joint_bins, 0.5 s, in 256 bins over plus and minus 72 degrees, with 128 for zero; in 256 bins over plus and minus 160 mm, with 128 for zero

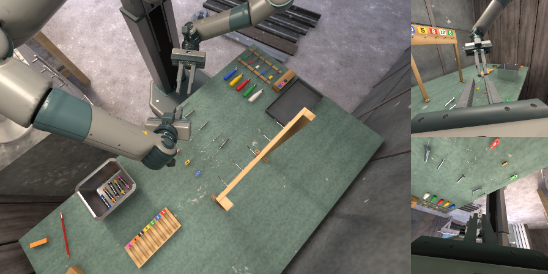R joints -63 127 24 96 -22 70 -129, 442 -337 176, -48 59 -65, -80 -60 3, 12. L joints 73 -5 -127 121 -33 -81 111, 407 -267 180, 57 -82 -9, -82 -58 5, 29. Torso joints 764. Camera 730 -489 778, -23 22 -95, 75 66 -2

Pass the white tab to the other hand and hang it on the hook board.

129 132 124 127 139 130 124 20 127 127 128 122 128 132 130 58 129
